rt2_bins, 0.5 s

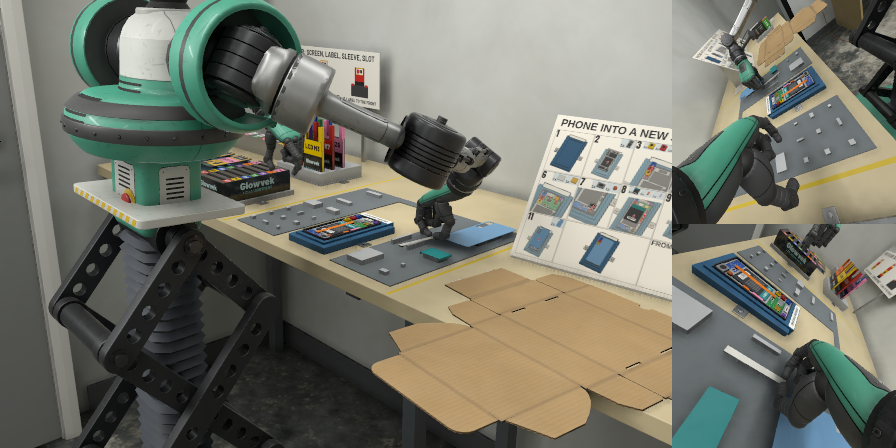R 516 -145 7, 0 0 -100, 5 100 0, 0, tips 18 36 106, 19 55 108, 7 44 69, -10 40 61, -21 39 55. L 410 247 97, 1 0 -100, -18 98 0, 40, tips 15 -10 115, 15 -85 116, 7 -44 74, -9 -40 65, -21 -39 59. Base. Camera -533 -1125 522, 59 74 -32, 78 -63 -1

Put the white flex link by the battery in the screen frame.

0 113 154 155 133 124 129 255 128 128 128 128 128 128 128 128 125 128 129 126 128 129 126 128 128 128 128 128 128 149 128 128 128 128 128 128 128 128 128 128 128 128 128 128 128 128 128 128
